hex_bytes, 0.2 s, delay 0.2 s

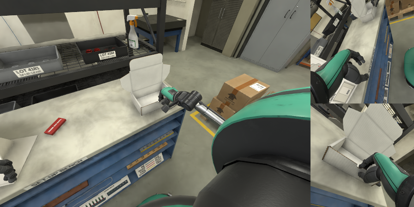R 52 454 476, -18 93 33, -46 -37 81, 0, tips 16 40 124, 25 51 125, 7 52 125, -10 40 59, -21 40 54. L -385 374 64, 0 100 0, -28 0 -96, 37, tips 15 -21 125, 24 -73 125, 6 -73 125, -10 -40 66, -22 -39 59. Base. Head -33 42. Camera 702, 2 70 71, 100 -3 0

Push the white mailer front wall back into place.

91E7C27E68028117DCFF18008008008008008008008008008008008008008008008008008008008008009C3800800800800800800800800800800800800800800800800800800800800
